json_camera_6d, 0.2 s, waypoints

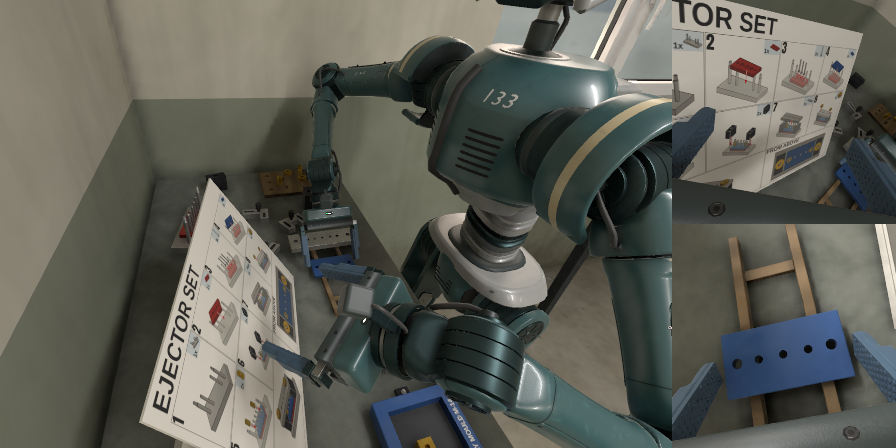R -9 81 817, 12 99 2, -95 12 -28, 110. L -39 104 419, -75 -5 66, 51 -68 53, 110. Base. Camera 1424, 7 -81 -58
{"right": {"position": [-0.009, 0.081, 0.817], "rotation": [0.281, -0.010, -0.960, -0.953, 0.120, -0.280], "gripper": 0.110}, "left": {"position": [-0.039, 0.104, 0.419], "rotation": [-0.422, -0.733, -0.533, 0.508, -0.678, 0.531], "gripper": 0.110}, "base": [0.000, 0.000, 0.000]}

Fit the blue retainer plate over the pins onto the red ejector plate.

{"right": {"position": [-0.010, 0.084, 0.819], "rotation": [0.281, -0.010, -0.960, -0.953, 0.119, -0.280], "gripper": 0.110}, "left": {"position": [-0.039, 0.103, 0.419], "rotation": [-0.421, -0.734, -0.533, 0.509, -0.678, 0.531], "gripper": 0.110}, "base": [0.000, 0.000, 0.000]}
